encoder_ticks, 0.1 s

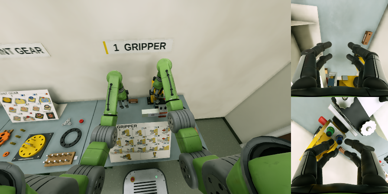R joints -4 18 65 33 58 -140 -75, 623 -138 1056, 11 8 -99, -70 71 -2, 25, tips 19 -21 147, 18 21 147, -18 20 146, -18 -20 146. L joints -8 14 48 57 75 -161 -96, 577 108 1013, 3 -7 -100, 100 5 3, 40, tips 18 28 147, 18 -28 147, -18 -28 147, -18 28 146. Torso joints 765. Base. Camera 113 -7 1609, 65 -6 -76, -9 -100 0
1997,2253,2789,2418,2710,456,1198,25,19,-21,147,18,21,147,-18,20,146,-18,-20,146,1952,2210,2599,2700,2906,217,960,40,18,28,147,18,-28,147,-18,-28,147,-18,28,146,765,0,0,2048

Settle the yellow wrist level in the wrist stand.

1997,2254,2796,2414,2714,450,1203,25,19,-21,146,18,20,147,-18,21,146,-18,-19,146,1951,2210,2600,2700,2906,217,960,41,18,28,147,18,-28,147,-18,-28,147,-18,28,146,766,0,0,2048
